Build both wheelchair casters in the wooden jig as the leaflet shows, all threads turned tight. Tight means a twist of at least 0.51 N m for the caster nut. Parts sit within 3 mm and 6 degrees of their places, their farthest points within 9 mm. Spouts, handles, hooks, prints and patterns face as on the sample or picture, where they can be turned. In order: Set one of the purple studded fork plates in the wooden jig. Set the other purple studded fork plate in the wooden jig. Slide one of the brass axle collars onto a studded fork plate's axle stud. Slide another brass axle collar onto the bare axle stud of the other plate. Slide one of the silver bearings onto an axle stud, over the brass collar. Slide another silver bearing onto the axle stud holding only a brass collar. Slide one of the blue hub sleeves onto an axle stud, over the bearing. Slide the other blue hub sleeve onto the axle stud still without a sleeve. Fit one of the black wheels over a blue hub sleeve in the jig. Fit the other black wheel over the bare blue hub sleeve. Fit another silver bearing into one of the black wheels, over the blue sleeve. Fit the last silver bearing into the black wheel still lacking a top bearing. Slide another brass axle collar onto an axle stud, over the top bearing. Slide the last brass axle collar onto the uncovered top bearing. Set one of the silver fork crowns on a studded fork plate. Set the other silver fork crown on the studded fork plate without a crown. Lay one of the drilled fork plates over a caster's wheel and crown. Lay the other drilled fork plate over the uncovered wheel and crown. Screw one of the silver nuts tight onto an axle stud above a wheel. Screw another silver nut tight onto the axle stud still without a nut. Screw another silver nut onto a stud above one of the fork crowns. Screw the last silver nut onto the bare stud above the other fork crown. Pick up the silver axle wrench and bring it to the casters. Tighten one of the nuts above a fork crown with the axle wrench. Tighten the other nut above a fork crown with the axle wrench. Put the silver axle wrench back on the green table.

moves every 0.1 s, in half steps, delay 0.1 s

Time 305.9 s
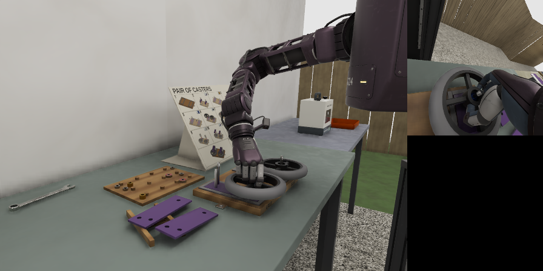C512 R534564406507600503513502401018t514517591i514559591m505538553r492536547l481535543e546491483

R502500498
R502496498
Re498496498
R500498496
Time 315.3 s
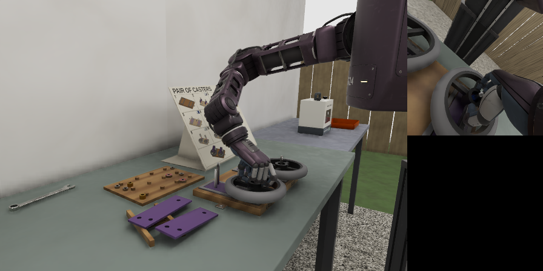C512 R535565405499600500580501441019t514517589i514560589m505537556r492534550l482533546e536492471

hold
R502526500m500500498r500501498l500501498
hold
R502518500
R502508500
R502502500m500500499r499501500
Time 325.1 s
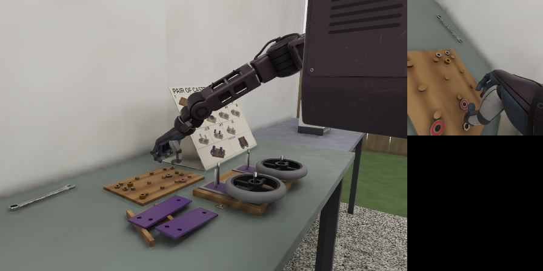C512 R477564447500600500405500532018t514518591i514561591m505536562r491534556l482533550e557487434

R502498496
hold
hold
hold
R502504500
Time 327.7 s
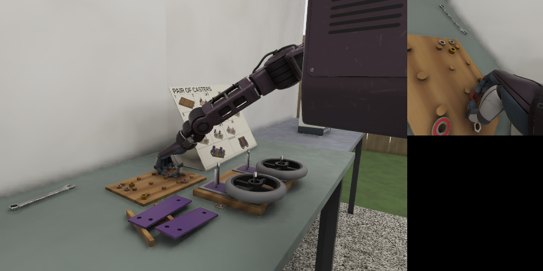C512 R478575448500600500405500532009t514523590i515553591m505536561r491534555l482533550e556495432

Rm500500497r500500498l500500498
Ri500496499r500500498
Rm500500497r500500498l500500498
R500498498
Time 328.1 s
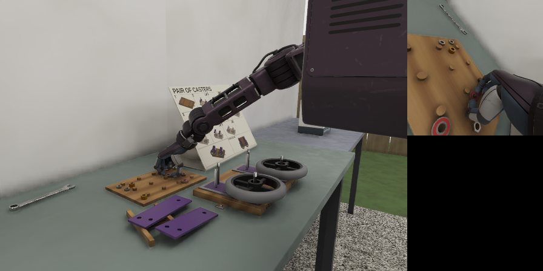C512 R478575448500600500405500533008t515524590i515553591m505537557r491534552l482533547e556495432

R500496498t500503499m500500498r500500498l501501498
R500490498
R500482498
R504470496
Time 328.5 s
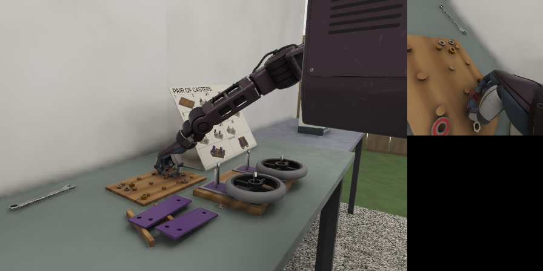C512 R478574448500600500405500532008t515524590i515553592m505537555r492534550l482534545e556494433

R514458495500498500500m500501499r500501499l500501499e517462515
R528444496500494500500e532450521
R544430496500492500500
R556422493500490500500
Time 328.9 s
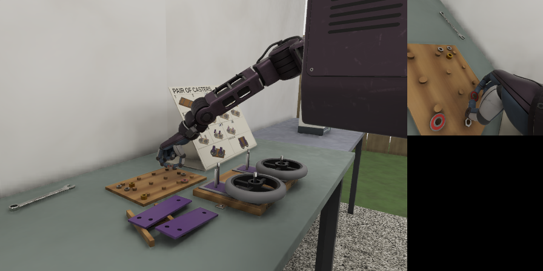C512 R481566448500600500405500531008t515524590i515553592m505537554r492534549l482535544e560487436

R560420493500490500500
R566428492500488498500
R574440491500486498500
R583460490498486498500
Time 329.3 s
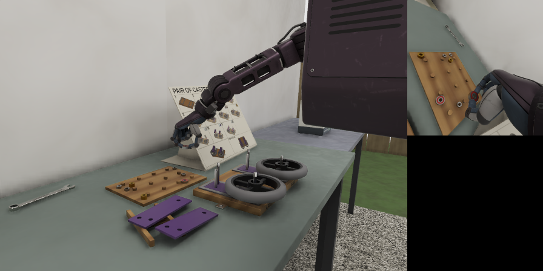C512 R493551447500600501403499524008t515524590i515553592m505538554r492535549l482535544e575476440

R596480491498484500500
R600494491500482500500e604500493
R604500491500482498500e605508489
R603500489500482498500
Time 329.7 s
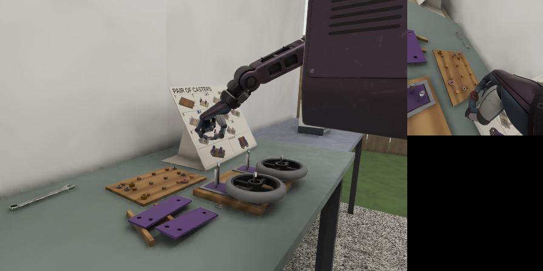C512 R514546445499600501401499512008t515524590i515553592m505538554r492535549l482535544e600473439

R604498491500482498500e604518473
R602504491500482498500
R602504491498482500500
R600510491498482500500
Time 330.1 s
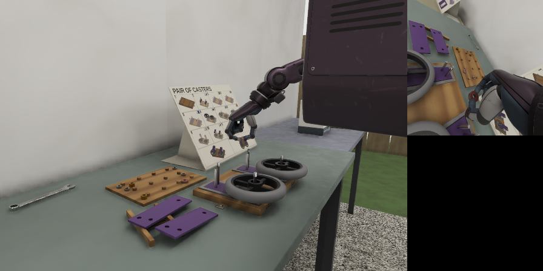C512 R533546444500600501400500501008t515524590i515553592m505538554r492535549l482535544e616476434

R598516491500482498500
R590520492500484498500
R574520493500486500500
R550514496500490500500
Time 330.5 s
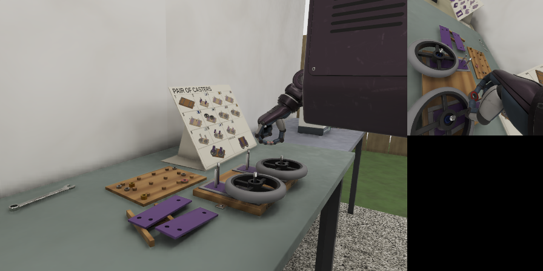C512 R553548443500600500401500489008t515524590i515553592m505538554r492535549l482535544e633479425

R522506498
hold
hold
hold
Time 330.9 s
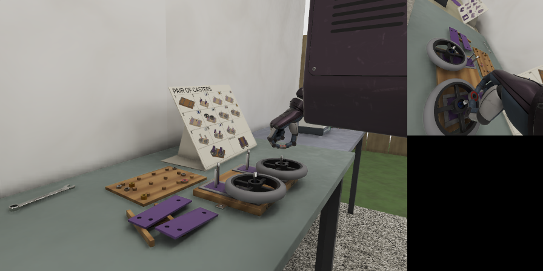C512 R560550442499600500401499484008t515524590i515553592m505538554r492535549l482535544e637480422

hold
hold
R498498500
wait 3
R500504498
R500508498
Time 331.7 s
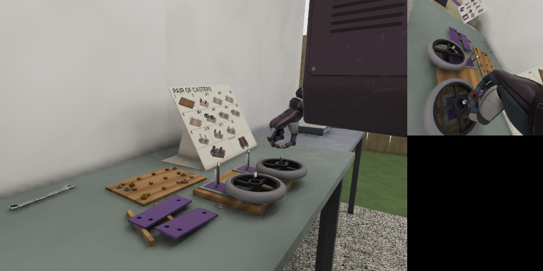C512 R560550442500600500401500484008t515524590i515553592m505538554r492535549l482535544e637480422

R500514500500500498500
R498520500
R498522500i501495497r500501499
R500518500
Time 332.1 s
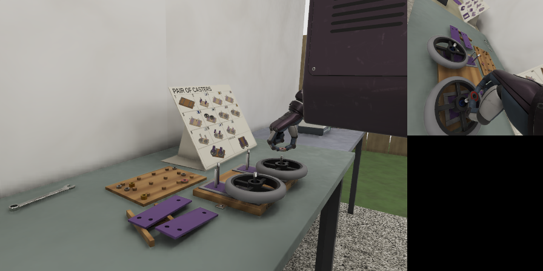C512 R560553443500600500401500484008t515524590i515553592m505538554r492535549l482535544e636480423

R500514500
R500510498
R500508496
R498504498
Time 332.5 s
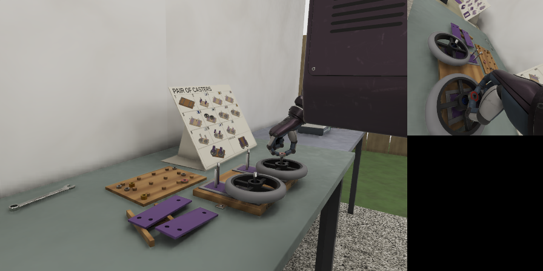C512 R560557443500600500401500484008t515524590i515552591m505538554r492535548l482535544e634480423

R498502498
hold
hold
R498506498
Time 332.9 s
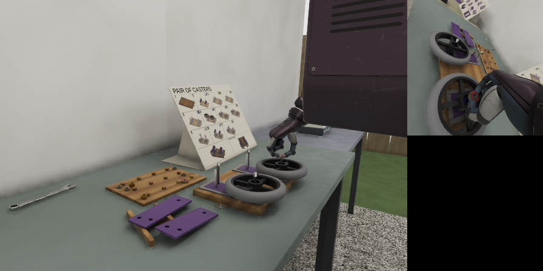C512 R560557443501600500401500484008t515524590i515552591m505538554r492535548l482535544e634481424

R498514498
R500522498
R500522498
R498516500
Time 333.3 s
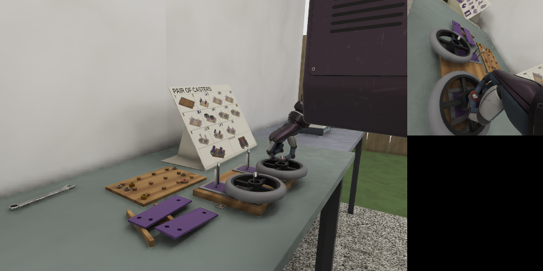C512 R560561443500600500401500484008t515524590i515552591m505538554r492535548l482535544e633481424

R498508498
hold
R498502496
R500502496
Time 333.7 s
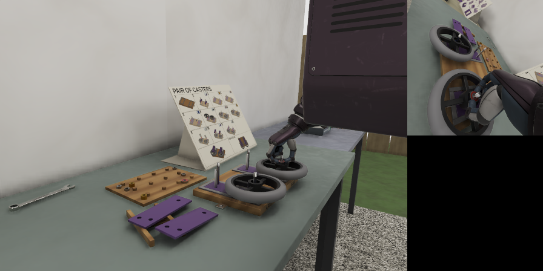C512 R560562443500600500401500484008t515524590i515552591m505538554r492535548l482535544e632482425

hold
R502502498
R502502500
R500502500
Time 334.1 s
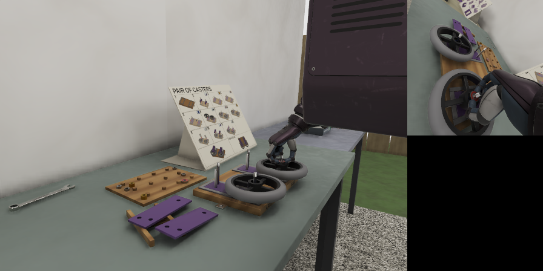C512 R560562443500600500401500484008t515524590i515553591m505538554r492535548l482535544e632482425

R498502500
hold
R496504498
R498504498
hold
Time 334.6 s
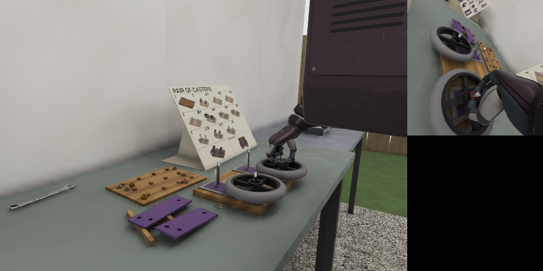C512 R560562443500600500401500484008t515524590i515553591m505538554r492535548l482535544e632482425

hold
hold
Rt500501500i501497499
Rt500501500i500499500
R500502498t500498500i500502500
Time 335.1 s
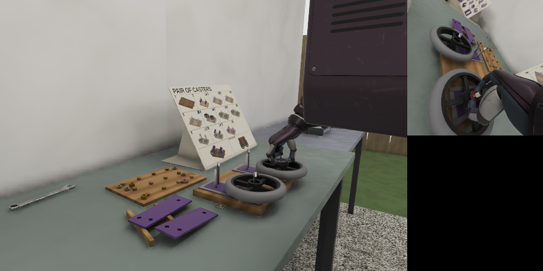C512 R560562443500600500401500484008t515524590i515553591m505538554r492535548l482535544e632482425

Rt499496500i499504500
Rt499494501i499505500
hold
Rt500496501
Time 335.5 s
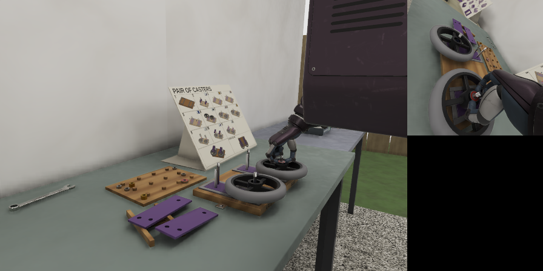C512 R560562443500600500401500484012t514521590i515555590m505538554r492535548l482535544e632482425

Ri499503501
hold
Rt500498500
R498498498
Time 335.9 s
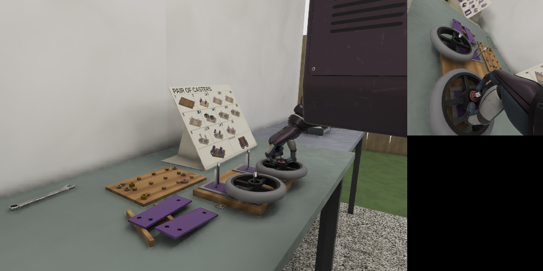C512 R560562443500600500401500484016t514519590i514558590m505538554r492535548l482535544e632482425

R498494498
R498490500t501500500
R498488498t500501500m500500502r500500501l500500501
R500488498m500499505l500499503
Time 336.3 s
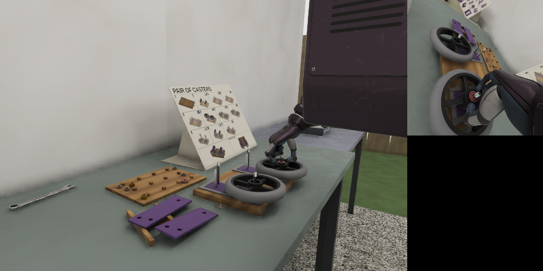C512 R560562443500600500401500484018t514517590i514559591m505538554r492535548l482535544e633482425

Rm500499506r500499505
Rm500500505r500500504l501498504
R498500498t500500501m500500504r500500503l500499503
Rr500500502l500499502
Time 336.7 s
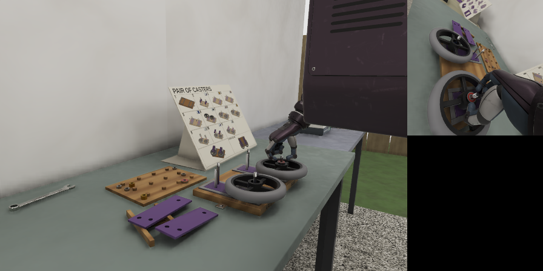C512 R561560443500600500401500484017t514518590i514559591m505537560r492535552l482533548e633481424

Ri500501501l500500502
Rr500500502
Rr500500501
R500498498
R500498496r500499501
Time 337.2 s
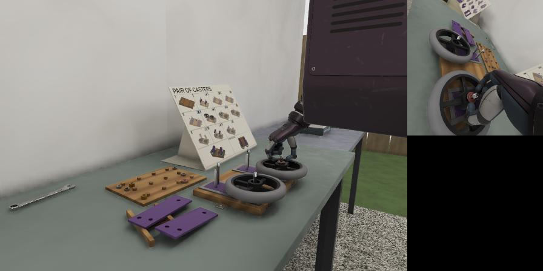C512 R560560443500600500401500484017t514518591i514560592m505537562r492535554l482533550e633481424

R500496496
R500496496
hold
hold
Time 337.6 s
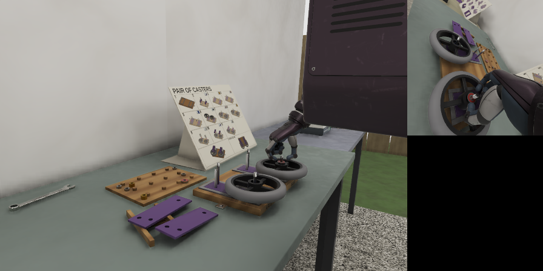C512 R561560442500600500401500484017t514518591i514560592m505537562r492534555l482533550e634481424

R500500498t500504500i500496500
Rt500505500i500495500
Ri500495500
Ri501495500
Rt500502500
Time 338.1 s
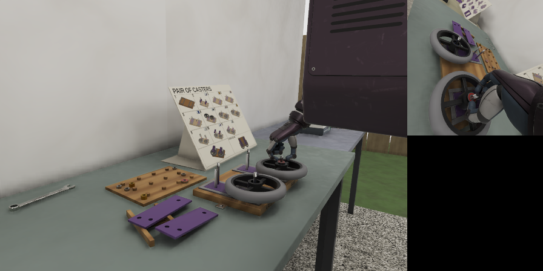C512 R561560442500600500401500484011t514522591i514556592m505537562r492534555l482533550e634481424

hold
Rt500502500
Rt500499499i500498499
Rt500502498i500495498m500500498r500500498l500500498
Rt500499499i500499499m500500501r499500500l500499500
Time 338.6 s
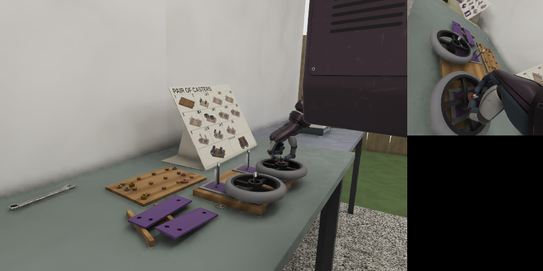C512 R561560442500600500401500484006t514525590i515551591m505536562r492534555l482533550e634481424

Rt500502499i500498499m500500499r500500499l500500499
Rt500501501i499502501m500500501r500500501l500500501
hold
hold
Ri500501500
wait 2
R498500498
R498502498
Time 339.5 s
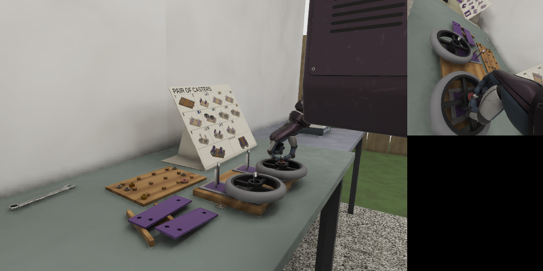C512 R561560442500600500401500484005t514526590i515552591m505536562r492534555l482533550e634481424

R498504498
R500506498
R500508498
R500508498
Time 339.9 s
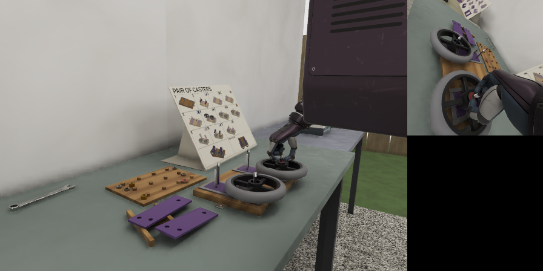C512 R561561442500600500401500484005t514526590i515552591m505536562r492534555l482533550e633481424

R498508498
R498508498
R498508498
R500510498
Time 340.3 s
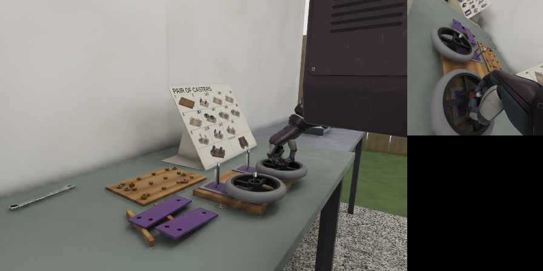C512 R561562442500600500401500484005t514526590i515552591m505536562r492534555l482533550e633482425

R500512498500500500500m500500501
R500512498
Rt501501500i500500501
R500508498t501504500i500497500m500500498r500500498l501500498
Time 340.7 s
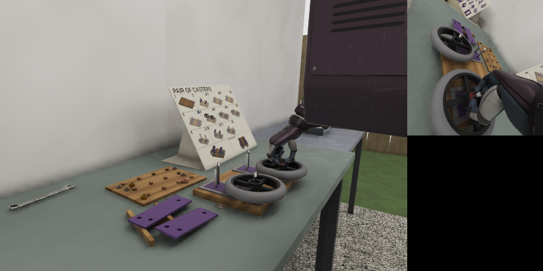C512 R561563442500600500401500485005t514526589i515552590m505536563r492534555l482533550e632482425

R500502498m500500497
R500494498t500503500r500500497
R500488498i500498500m500500497l500500498
R498486498t500499501i500501501m500500497r500500498l500500498
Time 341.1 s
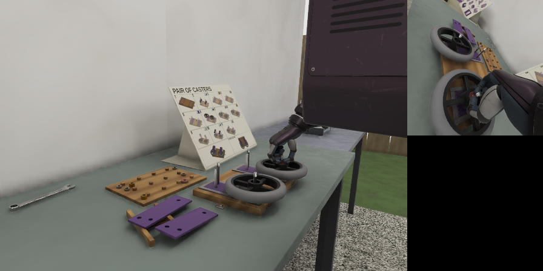C512 R561562442500600500401500484000t515530589i515549590m505536560r492534553l482533548e633482424

R498490496t500498501r500501498
Rt500497501i500502501m500500501r500501500l500501500
Ri500502501m500500505r500500502l500500502
Rr500500502
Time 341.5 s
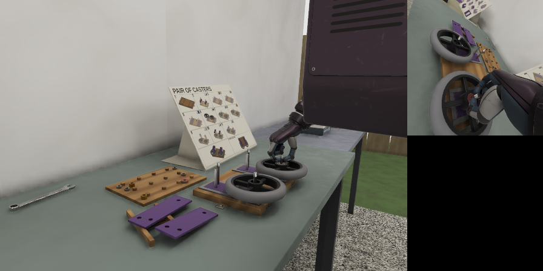C512 R561561442500600500401500484003t515528590i515551591m505536558r492534551l482533547e633482424

Rr500500502
R500496500t499491500i498509500r500500502l500500502
R500492498
R498484498
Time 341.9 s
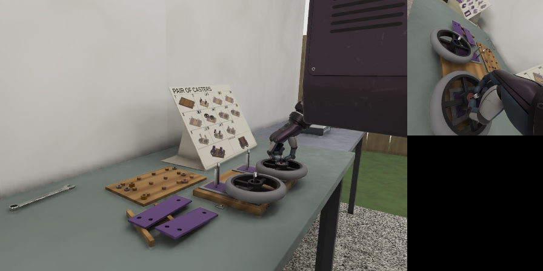C512 R561560442500600500401500484010t514523591i515556592m505536563r492534554l482533549e634482424

R498474498r500500501
R494466501500498500500
R488460501500496500500
R472460506500490500500
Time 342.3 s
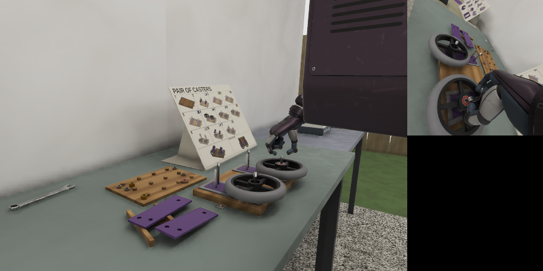C512 R560555443500600500401500483017t514518590i514561592m505536563r492534555l482533550e635481423

R453468510500484500500
R433482518500476500500
R422494521500472500500
R425504519500474500500
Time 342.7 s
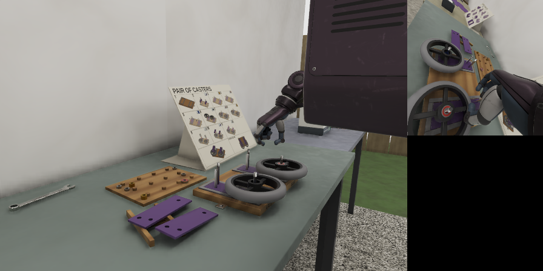C512 R550549446500600500404500471017t514518590i514561592m505536563r492534555l482533550e628480428

R439510514500478500500e429504535
R461510508500486500500
R482504504
hold
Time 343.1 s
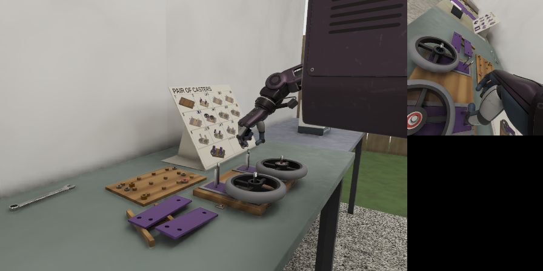C512 R539551449500600499409500458017t514518590i514561592m505536563r492534555l482533550e614481435

hold
R500498496
hold
hold
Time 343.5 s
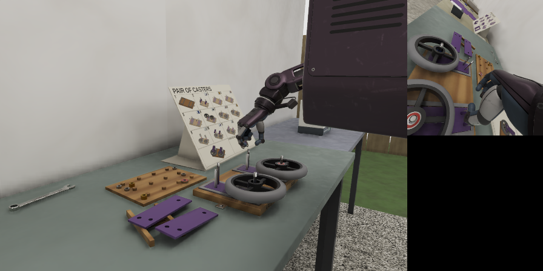C512 R539551449500600499409500458017t514518590i514561592m505536563r492534555l482533550e614481435

B499496506
B497490516
R502500500 B496483527
B494476537
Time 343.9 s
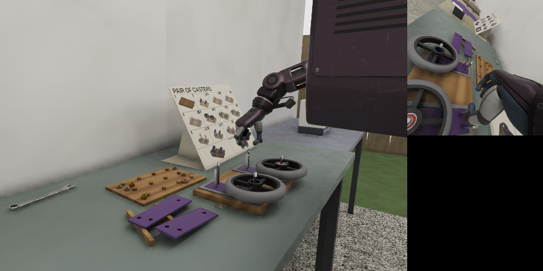C512 R537551449500600500411500455017t514518590i514561592m505536563r492534555l482533550e613481437

B493469547
B492464556
B491460563
B490456569
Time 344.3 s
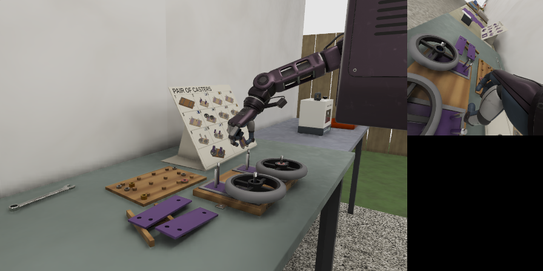C512 R532551450500600499418500442017t514518590i514561592m505536563r492534555l482533550e608481449

B490453574
B490452576
B490451577
B490451577
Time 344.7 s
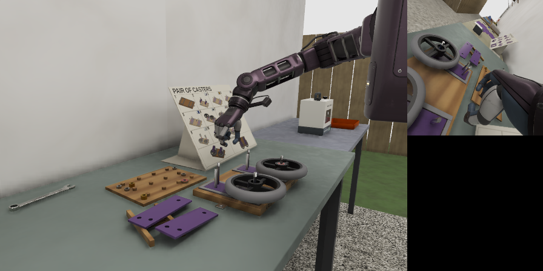C512 R523551450500600500434500425017t514518590i514561592m505536563r492534555l482533550e598481466

B490452575
B490455571
B491458566
B492462559
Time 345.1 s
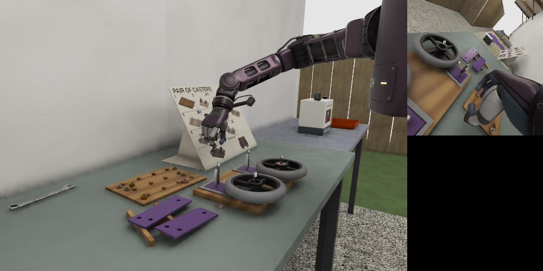C512 R514551447500600500452500412017t514518590i514561592m505536563r492534555l482533550e583481480

B493468550
B494474542
B495480532
B496486521
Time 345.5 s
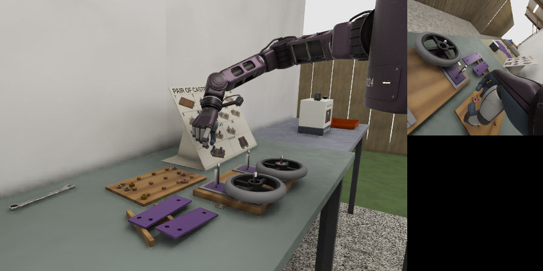C512 R508551445501600500466500406017t514518590i514561592m505536563r492534555l482533550e571481488

B498493510
hold
hold
hold
